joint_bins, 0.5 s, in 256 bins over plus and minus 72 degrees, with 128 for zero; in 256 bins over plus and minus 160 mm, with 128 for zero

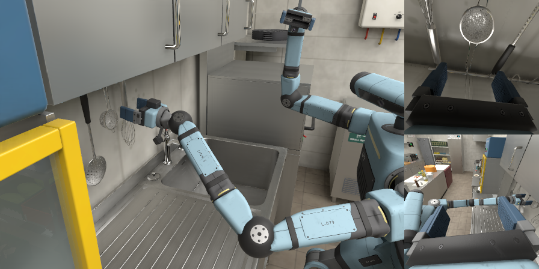R joints 93 21 -17 95 -66 76 -12, 440 -144 706, -6 100 -7, 97 7 22, 94. L joints 76 26 -45 73 0 -39 50, 891 281 446, 99 1 16, -1 100 -1, 87. Torso joints 271. Camera 355 1044 747, 33 -86 -40, -93 -36 0

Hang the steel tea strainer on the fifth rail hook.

128 128 128 128 128 128 128 255 129 138 126 149 151 102 119 254 128
